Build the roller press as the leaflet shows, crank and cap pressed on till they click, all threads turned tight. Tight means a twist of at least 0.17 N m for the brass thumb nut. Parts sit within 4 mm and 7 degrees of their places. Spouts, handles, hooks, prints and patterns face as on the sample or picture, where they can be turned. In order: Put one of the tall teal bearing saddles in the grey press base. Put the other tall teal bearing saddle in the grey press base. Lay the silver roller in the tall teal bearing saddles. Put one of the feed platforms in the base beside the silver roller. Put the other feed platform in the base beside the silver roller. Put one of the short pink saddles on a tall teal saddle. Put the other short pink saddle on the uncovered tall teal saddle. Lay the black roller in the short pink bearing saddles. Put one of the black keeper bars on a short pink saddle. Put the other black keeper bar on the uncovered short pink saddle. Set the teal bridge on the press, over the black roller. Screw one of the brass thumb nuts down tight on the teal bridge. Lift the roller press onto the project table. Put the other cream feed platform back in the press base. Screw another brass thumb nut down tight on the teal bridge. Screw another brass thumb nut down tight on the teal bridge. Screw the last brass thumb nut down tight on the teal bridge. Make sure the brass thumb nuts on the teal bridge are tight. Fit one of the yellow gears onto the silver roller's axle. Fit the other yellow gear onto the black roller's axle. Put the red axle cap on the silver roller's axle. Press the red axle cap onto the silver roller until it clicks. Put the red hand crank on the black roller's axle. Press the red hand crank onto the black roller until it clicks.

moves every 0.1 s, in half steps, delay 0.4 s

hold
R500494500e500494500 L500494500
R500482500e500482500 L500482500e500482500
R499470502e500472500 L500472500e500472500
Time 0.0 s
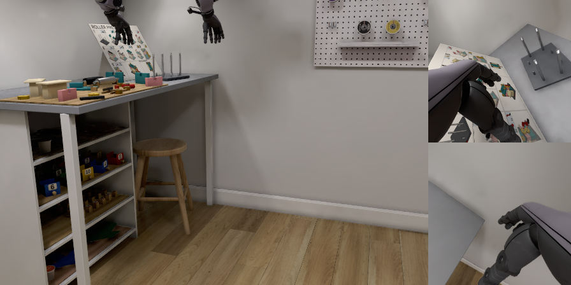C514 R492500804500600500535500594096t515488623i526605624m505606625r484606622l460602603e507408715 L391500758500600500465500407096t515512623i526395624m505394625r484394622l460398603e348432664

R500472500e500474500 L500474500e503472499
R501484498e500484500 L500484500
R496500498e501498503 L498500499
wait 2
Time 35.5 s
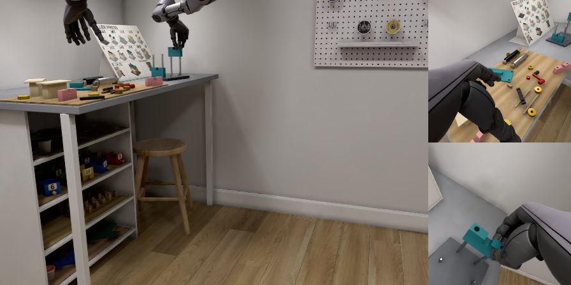C514 R452507790501600503548497588011t515533624i522560625m505559625r488543556l472540551e492450703 L398495607533591526567497425096t515512623i526395624m505394625r484394622l460398603e458423530

R498546499
R498556499t502519494i499491497m500487494
R498560499
R499558497
R499550497
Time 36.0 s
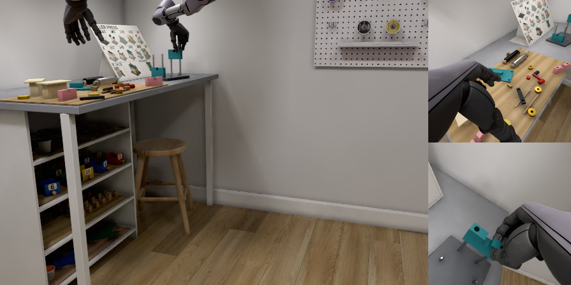C514 R452511790501600503548497588011t515533624i522560625m505559625r488543556l472540551e491450703 L398495607533591526567497425096t515512623i526395624m505394625r484394622l460398603e458423530

R498542499
R498534499
R498522499
R499512497
R498506499
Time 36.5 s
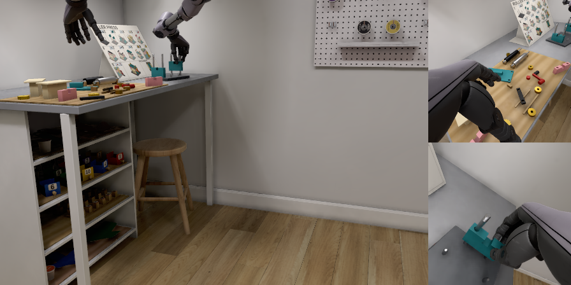C514 R452526790501600503548497588011t515533624i522560625m505559625r488543556l472540551e485450703 L398495607533591526567497425096t515512623i526395624m505394625r484394622l460398603e459423530

R498502499
hold
hold
R498500499t501514496i500493498m500490495
Rt500505499i500498500m500496499
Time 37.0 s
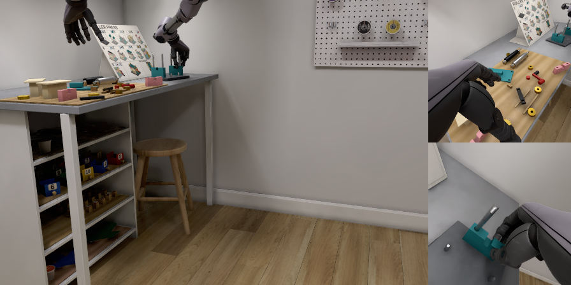C514 R452531790501600503548497588011t515533624i522560625m505559625r488543556l472540551e482450704 L398495607533591526567497425096t515512623i526395624m505394625r484394622l460398603e458423530

Rt500499500i500501500m500501500
hold
Rt500499500
Ri500501500m500500499
Rt500497500i500503500m500502500
Rt500494500i501507500m500508500r500499503l500499502
Rt500491500i501509500m500512500r500499505l500499504
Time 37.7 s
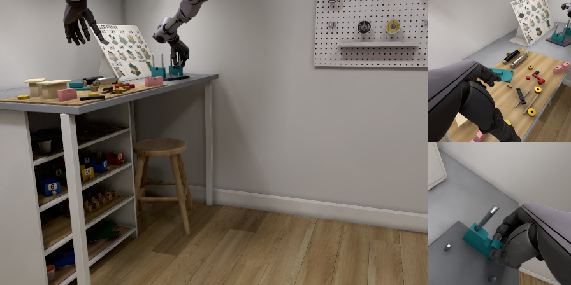C514 R452530790500600503548497588015t515532625i522562625m505561625r488543556l472540551e482450704 L398495607533591526567497425096t515512623i526395624m505394625r484394622l460398603e458423530

Ri501506500m500508500r500499505l500499504
Ri500502500m500503500r500499505l500499504
Rt500499500r500499505l500499504
Rr500499504l500499503
Rl500499502
R500498500
